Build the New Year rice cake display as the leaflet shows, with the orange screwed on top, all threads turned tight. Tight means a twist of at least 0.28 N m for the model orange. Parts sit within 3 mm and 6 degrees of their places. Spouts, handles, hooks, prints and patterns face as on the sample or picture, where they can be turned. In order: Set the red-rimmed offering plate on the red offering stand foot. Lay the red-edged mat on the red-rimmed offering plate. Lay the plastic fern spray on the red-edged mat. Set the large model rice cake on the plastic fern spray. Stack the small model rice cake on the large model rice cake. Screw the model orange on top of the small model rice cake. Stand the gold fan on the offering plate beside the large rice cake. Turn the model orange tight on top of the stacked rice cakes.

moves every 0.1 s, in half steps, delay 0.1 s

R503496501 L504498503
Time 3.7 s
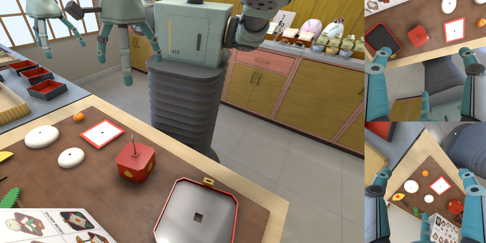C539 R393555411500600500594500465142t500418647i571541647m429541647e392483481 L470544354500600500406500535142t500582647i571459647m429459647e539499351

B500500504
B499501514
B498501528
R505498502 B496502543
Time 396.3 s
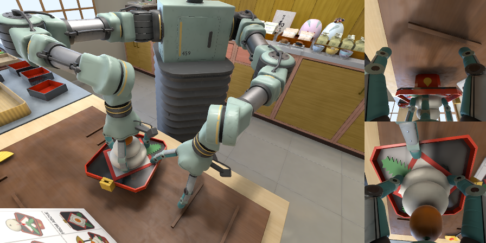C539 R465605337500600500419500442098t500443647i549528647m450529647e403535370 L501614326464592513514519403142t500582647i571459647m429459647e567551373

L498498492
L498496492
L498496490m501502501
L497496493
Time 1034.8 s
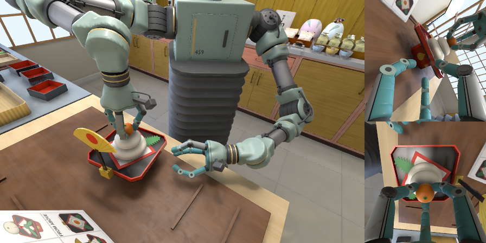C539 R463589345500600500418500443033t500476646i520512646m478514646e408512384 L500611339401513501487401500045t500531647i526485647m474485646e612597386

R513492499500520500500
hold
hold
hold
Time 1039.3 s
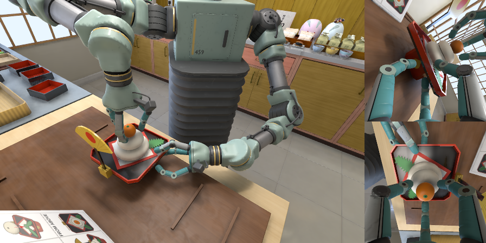C539 R465589344500600500412500453058t500463646i531519646m468519646e409511383 L487611339401512502488401501045t500531647i526485647m474485646e600597382

L482496502
hold
hold
hold
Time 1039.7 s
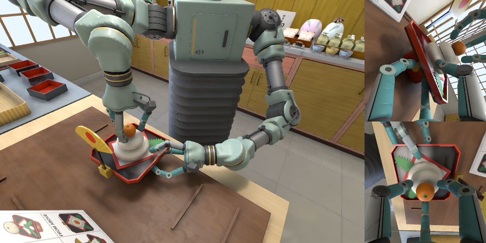C539 R465589344500600500412500453058t500463646i531519646m468519646e409511383 L484611338401512502488401501045t500531647i526485647m474485646e597597382

hold
hold
hold
L504498502
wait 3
Lt500497500i498501500m502501500
L501496502t500494500i496502500m504502500
Li495502500
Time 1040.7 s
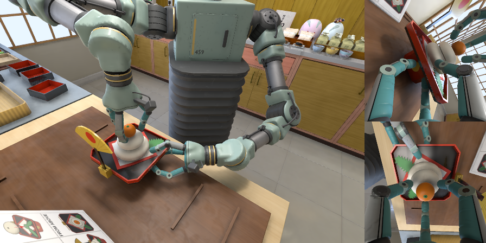C539 R465589344500600500412500453058t500463646i531519646m468519646e409511383 L484611338401512502488401501044t500530647i526485647m474485646e598597382

Lt500494500i495503500m504502500
Lt500494500i496503500m504502500
Lt500494500i496503500m504502500
Lt500494500i495503500m504502500
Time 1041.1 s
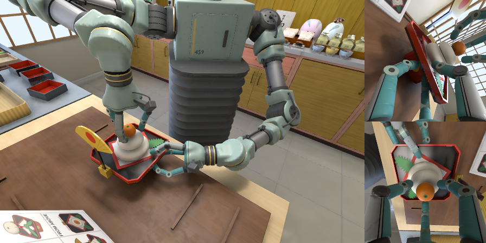C539 R465589344500600500412500453058t500463646i531519646m468519646e409511383 L484611338401512502488401501031t500522647i521488647m479487646e597597382

Lt500494500i495502500m504502500
Lt500494500i495503500m504503500
Lt500494500i495503500m504503500
Lt500499500i495503500m504503500
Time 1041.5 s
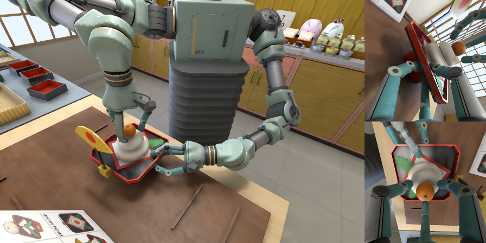C539 R465589344500600500412500453058t500463646i531519646m468519646e409511383 L484611338401512502488401501019t500515647i515491647m483490646e597597382

Lt500500499i495503500m504502500
Li495503500m504502500
Li495503499m504502500
Li494503499m504503500
